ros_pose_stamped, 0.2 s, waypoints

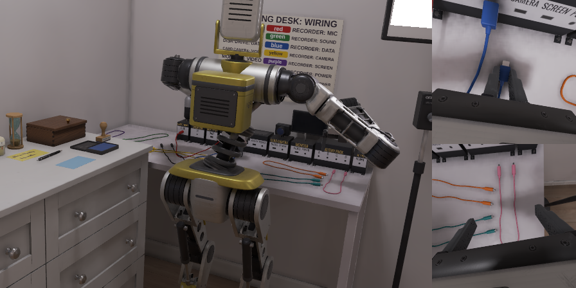R 384 -321 882, 46 8 -88, 17 -99 0, 110. L 515 125 757, 42 -3 -91, -7 -100 1, 18. Base. Camera -1416 -510 1346, 90 35 -26, 38 -92 8
right_pose: {position: {x: 0.3842, y: -0.3214, z: 0.8824}, orientation: {x: -0.966, y: -0.083, z: -0.242, w: 0.022}}
right_gripper: {position: 0.1100}
left_pose: {position: {x: 0.5148, y: 0.1248, z: 0.7566}, orientation: {x: 0.976, y: -0.032, z: 0.216, w: 0.010}}
left_gripper: {position: 0.0178}
base: {forward: 0.0000, left: 0.0000, turn_left: 0.000}

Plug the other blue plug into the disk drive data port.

right_pose: {position: {x: 0.3841, y: -0.3214, z: 0.8825}, orientation: {x: -0.966, y: -0.083, z: -0.242, w: 0.022}}
left_pose: {position: {x: 0.5146, y: 0.1262, z: 0.7846}, orientation: {x: 0.976, y: -0.032, z: 0.216, w: 0.010}}
left_gripper: {position: 0.0000}
base: {forward: -0.0001, left: 0.0000, turn_left: 0.000}
